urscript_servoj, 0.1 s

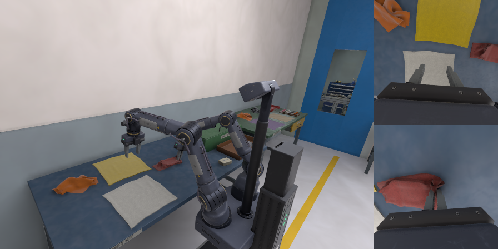R joints -40 45 -31 80 17 60 16, 525 -10 818, 4 24 -97, -13 -96 -24, 7. L joints -14 18 -31 65 -8 86 -17, 489 379 1002, 14 0 -99, 0 -100 0, 56. Torso joints 340. Base. Camera -379 867 1523, 65 -68 -33, -70 -71 6
servoj([-0.7010, 0.7879, -0.5377, 1.4036, 0.2997, 1.0398, 0.2787]) # right
rq_move(239) # right
servoj([-0.2475, 0.3057, -0.5485, 1.1417, -0.1379, 1.5083, -0.2938]) # left
rq_move(124) # left
set_torso([0.340])
set_base([0.000, 0.000, 0.0000])

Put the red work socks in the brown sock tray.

servoj([-0.7373, 0.7915, -0.5703, 1.3711, 0.3059, 1.0905, 0.2935]) # right
rq_move(240) # right
